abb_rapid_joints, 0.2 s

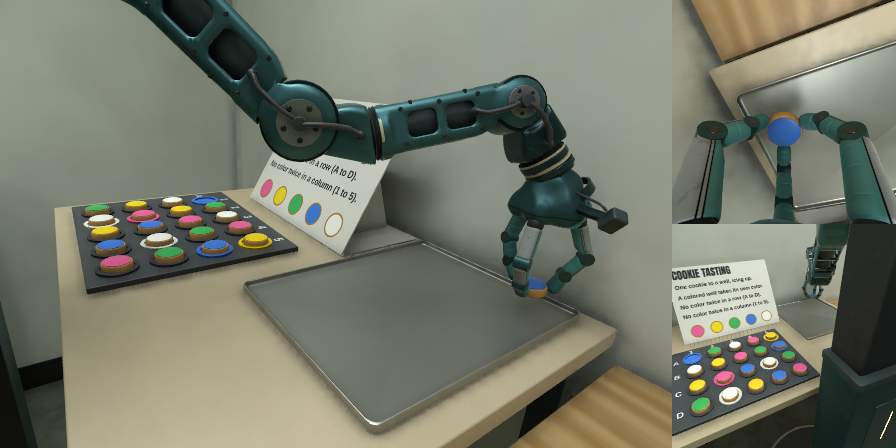R joints 25 39 65 -13 -66 -161, 590 -265 51, 0 0 -100, -73 69 0, 40, tips 0 -29 152, 25 14 152, -24 14 152. Torso joints 710. Base. Camera 91 -558 296, 48 81 -33, 87 -49 5
MoveAbsJ [25.2,39.4,64.5,-12.7,-65.9,-160.8], vmax, fine, tool0;
g_MoveTo 40.0;
Set_thumb [0.0,-28.7,151.6];
Set_index [24.8,14.3,151.7];
Set_middle [-24.0,13.8,151.7];
Set_torso [710.4];
Set_base [0.0,0.0,0.0];

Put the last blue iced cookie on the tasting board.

MoveAbsJ [24.3,32.8,78.4,-11.7,-72.9,-163.0], vmax, fine, tool0;
g_MoveTo 25.6;
Set_thumb [0.0,-22.0,149.2];
Set_index [16.1,9.1,148.4];
Set_middle [-15.3,8.6,148.3];
